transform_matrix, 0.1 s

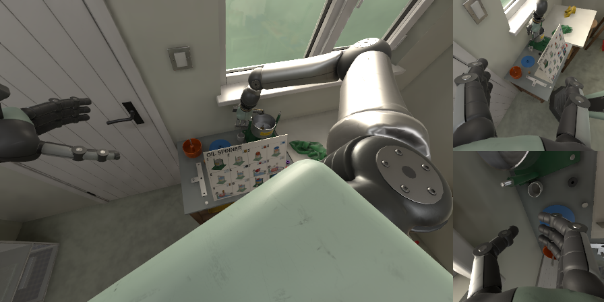R 581 -432 234, 35 -11 -93, -77 53 -35, 34, tips 0 -27 145, 23 24 146, 0 25 147, -23 24 147. L 457 86 585, 23 -78 -59, -97 -15 -18, 126, tips 0 76 145, 23 -74 147, 0 -74 147, -23 -74 147. Base. Camera 114 -39 842, 46 -30 -84, -54 -84 0
right matrix: -0.533 -0.771 0.349 0.581 -0.840 0.530 -0.114 -0.432 -0.097 -0.354 -0.930 0.234; gripper: 0.034; thumb: 0.000 -0.027 0.145; index: 0.023 0.024 0.146; middle: 0.000 0.025 0.147; ring: -0.023 0.024 0.147
left matrix: -0.050 -0.973 0.225 0.457 -0.610 -0.149 -0.779 0.086 0.791 -0.176 -0.586 0.585; gripper: 0.126; thumb: 0.000 0.076 0.145; index: 0.023 -0.074 0.147; middle: 0.000 -0.074 0.147; ring: -0.023 -0.074 0.147
base: 0.000 0.000 0.000

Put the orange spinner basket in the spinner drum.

right matrix: -0.271 -0.869 0.414 0.600 -0.961 0.218 -0.171 -0.379 0.059 -0.444 -0.894 0.221; gripper: 0.033; thumb: 0.000 -0.026 0.145; index: 0.023 0.025 0.146; ring: -0.023 0.023 0.147
